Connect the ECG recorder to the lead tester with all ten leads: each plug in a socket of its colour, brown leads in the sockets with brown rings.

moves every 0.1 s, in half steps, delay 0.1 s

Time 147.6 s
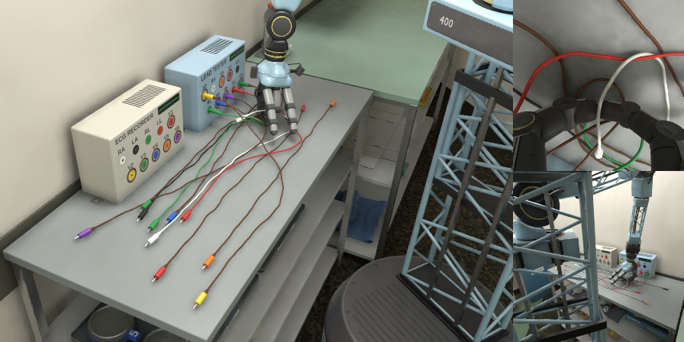C535 R519691596491599491538495408000t500489658i530623658m500507660r470623658e559512606

Rt500521484i500492506m500466471r500492506
R500494500500502502500i500492506r500492506
R502488502i500492506m500467472r500492506
R504478501500506500500t500521485i500492505r500492505
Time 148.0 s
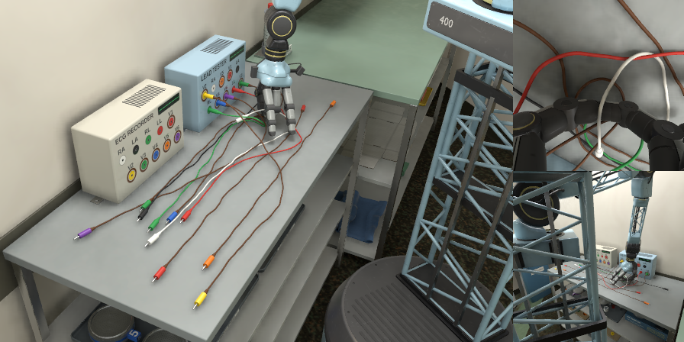C535 R519690596490599491537496407000t500490657i530613666m500506659r470612667e559511606

R506472501500508498500i500492505r500492505
R506468501500508500500i500492505r500492505
R506468503500508500500i500492505r500492505
R506468503498508500500i500492504r500492504
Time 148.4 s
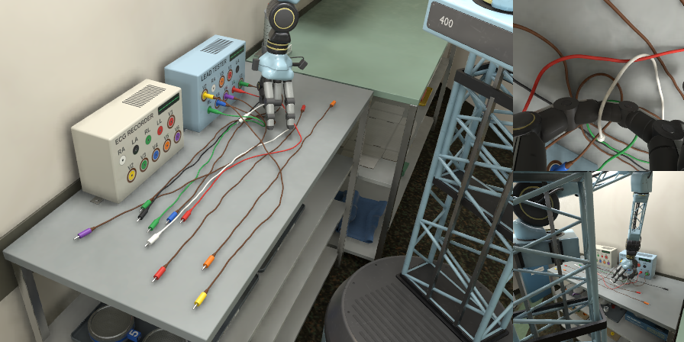C535 R521684596490599492532495405000t500490657i530603672m500506659r470603673e561505605

R504468503498508500500i500494503r500495502
R504474501500508500500i500495502r500497501
R504480499i500496502r500497501
R502488500
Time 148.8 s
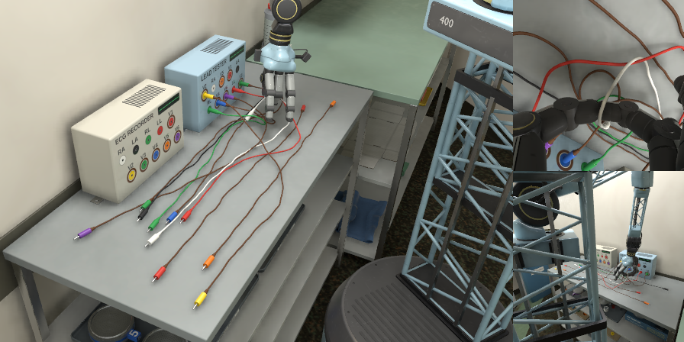C535 R521678596490599492527495404000t500490657i530596676m500506659r470597675e564500605

hold
hold
hold
hold
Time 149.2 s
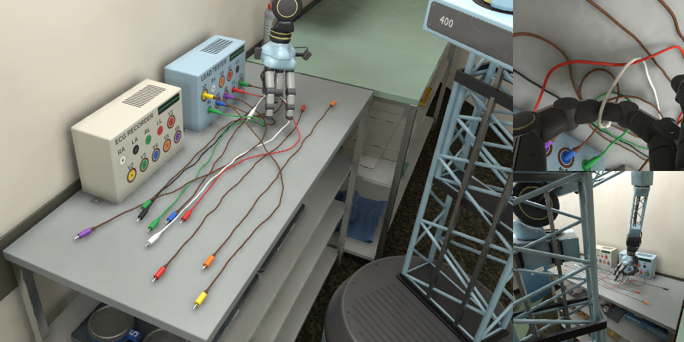C535 R522678597490599492527495404000t500490657i530595677m500506659r470595676e564500605

R502498500500502500500
R504490501500506500500
R506480501500508500500
R508468503500512500500
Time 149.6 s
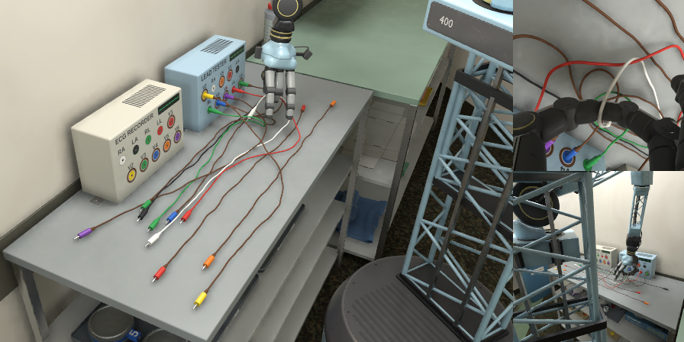C535 R522676597490599492524495403000t500490657i530595677m500506659r470595676e565498604

R511462505500514500500
R513460504500516500500
R513462504500518500500
R511470505500518500500
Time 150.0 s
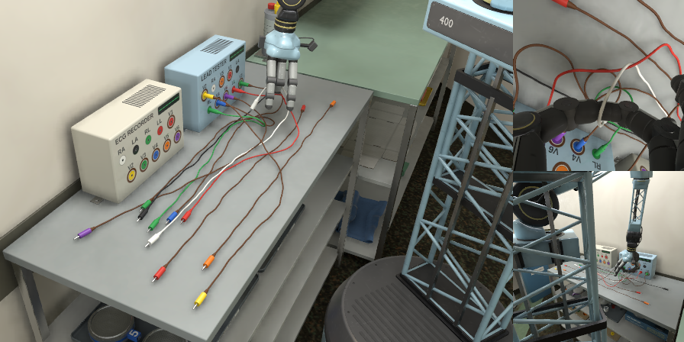C535 R525668598489599494513495401000t500490657i530595677m500506659r470595676e569490602

R507478505500518500500
R505488505500518498500
R505496505500518498500
R504500503500518500500
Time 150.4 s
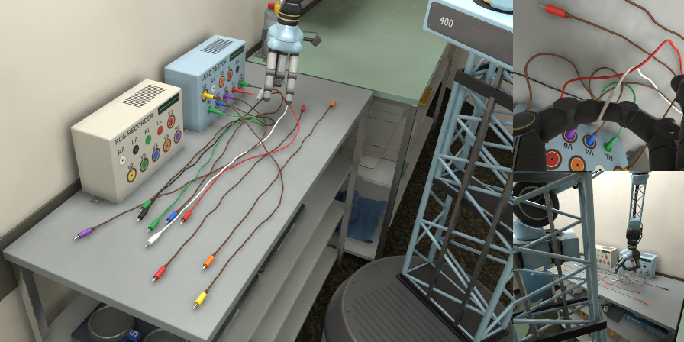C535 R526665599488599495500495400000t500490657i530595677m500506659r470595676e569487600

R504502503500518500500
R504500503500518500500
R504500503500518500500
R505500505500518500500
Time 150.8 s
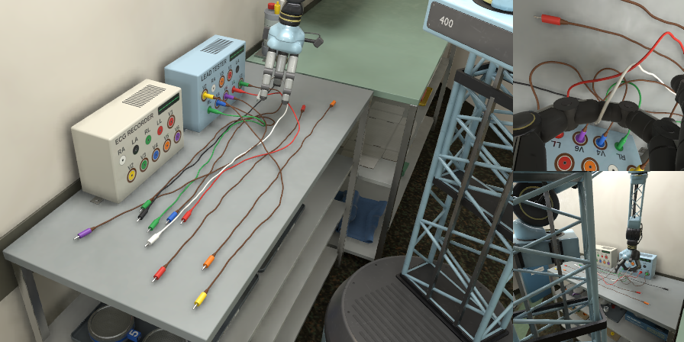C535 R527665600487599497487495401000t500490657i530595677m500506659r470595676e567487598

R505500505500518500500
R505500505500518500500
R504500503500518500500
R502500504500518500500
